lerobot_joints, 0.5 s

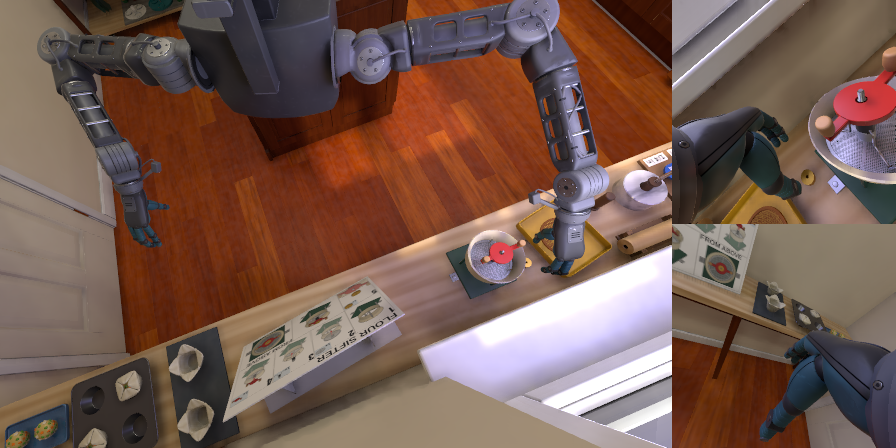R joints 89 107 -104 144 -129 53 -132, 370 -367 142, 0 0 -100, 100 0 0, 96, tips 15 -12 123, 21 106 124, 4 106 125, -13 107 122. L joints 30 103 -57 84 114 -29 -13, 434 703 117, 0 -1 -100, -98 -19 1, 62, tips 15 -8 125, 24 -86 126, 7 -85 126, -10 -41 66. Torso joints 291. Base. Camera 665 244 943, -35 -10 -93, -4 99 -9
{"right_j1.pos": 89.1, "right_j2.pos": 107.3, "right_j3.pos": -104.2, "right_j4.pos": 143.6, "right_j5.pos": -129.1, "right_j6.pos": 53.2, "right_j7.pos": -131.7, "right_grip.pos": 100, "right_thumb_x.pos": 14.9, "right_thumb_y.pos": -12.0, "right_thumb_z.pos": 123.1, "right_index_x.pos": 21.1, "right_index_y.pos": 105.7, "right_index_z.pos": 124.2, "right_middle_x.pos": 4.0, "right_middle_y.pos": 106.3, "right_middle_z.pos": 125.3, "right_ring_x.pos": -12.5, "right_ring_y.pos": 106.7, "right_ring_z.pos": 121.6, "left_j1.pos": 29.8, "left_j2.pos": 102.6, "left_j3.pos": -57.0, "left_j4.pos": 84.1, "left_j5.pos": 114.0, "left_j6.pos": -29.1, "left_j7.pos": -13.5, "left_grip.pos": 65, "left_thumb_x.pos": 14.8, "left_thumb_y.pos": -8.3, "left_thumb_z.pos": 124.6, "left_index_x.pos": 24.2, "left_index_y.pos": -85.7, "left_index_z.pos": 125.7, "left_middle_x.pos": 6.7, "left_middle_y.pos": -85.4, "left_middle_z.pos": 125.5, "left_ring_x.pos": -9.8, "left_ring_y.pos": -40.6, "left_ring_z.pos": 65.9, "t1.pos": 291.4, "forward.pos": 0.0, "left.pos": 0.0, "turn_left.pos": 0.0}

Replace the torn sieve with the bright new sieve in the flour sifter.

{"right_j1.pos": 89.1, "right_j2.pos": 107.2, "right_j3.pos": -104.2, "right_j4.pos": 143.6, "right_j5.pos": -129.2, "right_j6.pos": 53.2, "right_j7.pos": -131.6, "right_grip.pos": 100, "right_thumb_x.pos": 14.9, "right_thumb_y.pos": -12.0, "right_thumb_z.pos": 123.1, "right_index_x.pos": 21.1, "right_index_y.pos": 105.6, "right_index_z.pos": 124.2, "right_middle_x.pos": 3.9, "right_middle_y.pos": 106.3, "right_middle_z.pos": 125.3, "right_ring_x.pos": -12.6, "right_ring_y.pos": 106.7, "right_ring_z.pos": 121.6, "left_j1.pos": 31.8, "left_j2.pos": 94.9, "left_j3.pos": -63.7, "left_j4.pos": 75.9, "left_j5.pos": 124.7, "left_j6.pos": -26.5, "left_j7.pos": -31.7, "left_grip.pos": 65, "left_thumb_x.pos": 14.7, "left_thumb_y.pos": -8.4, "left_thumb_z.pos": 124.6, "left_index_x.pos": 24.2, "left_index_y.pos": -85.7, "left_index_z.pos": 125.6, "left_middle_x.pos": 6.7, "left_middle_y.pos": -85.4, "left_middle_z.pos": 125.5, "left_ring_x.pos": -9.9, "left_ring_y.pos": -40.6, "left_ring_z.pos": 66.0, "t1.pos": 291.5, "forward.pos": -0.1, "left.pos": 0.0, "turn_left.pos": 0.0}
